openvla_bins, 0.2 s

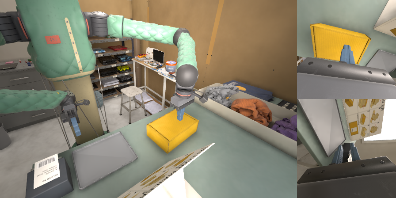R -322 148 626, 53 72 -46, 22 -64 -74, 24. L 148 87 647, -1 86 51, -77 32 -55, 0. Base. Camera 560, 0 -86 -51

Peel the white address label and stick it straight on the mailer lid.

97 142 116 116 134 121 55 128 128 128 128 128 128 0 128 128 128
